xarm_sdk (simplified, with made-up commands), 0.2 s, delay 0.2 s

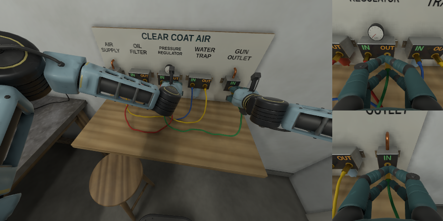R 579 -263 143, 92 -8 -39, -8 -100 0, 0, tips 19 -1 130, 19 7 132, -19 11 131, -19 -7 131. L 602 5 145, 92 -8 -39, -8 -100 0, 0, tips 18 0 130, 19 -9 132, -19 -8 131, -19 10 130. Base. Head 4 45. Camera 135 4 460, 70 5 -71, 7 -100 0
right.set_servo_cartesian([578.7, -262.8, 143.0, -179.9, -66.8, -5.0])
right.set_gripper_position(0)
right.move_thumb(18.6, -1.5, 130.0)
right.move_index(18.6, 6.7, 132.1)
right.move_middle(-18.6, 10.5, 131.2)
right.move_ring(-18.6, -7.2, 131.2)
left.set_servo_cartesian([602.4, 4.8, 144.8, 179.5, -67.1, -4.2])
left.set_gripper_position(0)
left.move_thumb(18.4, -0.5, 130.2)
left.move_index(18.6, -8.8, 132.0)
left.move_middle(-18.6, -8.4, 130.7)
left.move_ring(-18.6, 9.7, 130.3)
base.move(0.0, 0.0, 0.0)
head.move(3.9, 44.9)

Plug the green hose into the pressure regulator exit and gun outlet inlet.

right.set_servo_cartesian([578.6, -261.0, 143.0, -179.8, -66.7, -5.0])
right.set_gripper_position(4)
right.move_thumb(18.6, 32.5, 100.4)
right.move_index(18.6, -42.4, 78.5)
right.move_middle(-18.6, -37.9, 82.4)
right.move_ring(-18.6, 40.2, 80.5)
left.set_servo_cartesian([602.2, 7.6, 144.1, 179.5, -67.1, -4.2])
left.move_thumb(18.5, -34.4, 100.2)
left.move_index(18.6, 40.3, 79.1)
left.move_middle(-18.6, 38.0, 81.9)
left.move_ring(-18.6, -35.9, 83.5)
base.move(-0.2, 0.0, 0.0)
